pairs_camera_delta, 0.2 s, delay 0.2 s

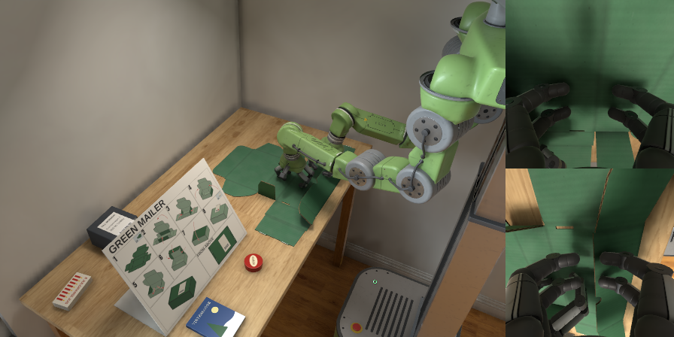R 258 7 1573, -23 73 64, 82 50 -28, 24, tips 19 -19 130, 18 20 130, -18 19 131, -18 -19 131. L 161 44 1586, 14 62 77, -85 -32 41, 53, tips 18 35 132, 18 -33 132, -18 -34 133, -18 34 133. Base. Camera 1042, -1 -78 -63

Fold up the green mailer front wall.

R: position x=+27 y=+1 z=-21 rotation rx=+0.0 ry=-1.1 rz=+0.7 grip=+2 thumb thumb_x=+0 thumb_y=-1 thumb_z=+0 index index_x=+0 index_y=+2 index_z=+6 middle middle_x=+0 middle_y=+1 middle_z=+0 ring ring_x=+0 ring_y=+0 ring_z=+0 | L: position x=+2 y=-7 z=-8 rotation rx=+0.5 ry=+0.1 rz=-0.5 grip=-17 thumb thumb_x=+1 thumb_y=-12 thumb_z=-2 index index_x=+0 index_y=+9 index_z=-1 middle middle_x=+0 middle_y=+10 middle_z=-3 ring ring_x=+0 ring_y=-10 ring_z=-3 | base forward=+0 left=+0 turn_left=+0.0
